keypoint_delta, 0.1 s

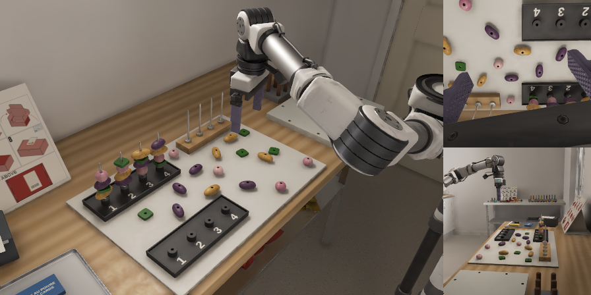R 84 521 858, 0 100 0, -47 0 -88, 110. Base. Camera 1643, 3 58 81, 100 -5 0

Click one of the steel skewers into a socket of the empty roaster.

R499503508486500463517500537 B500500500
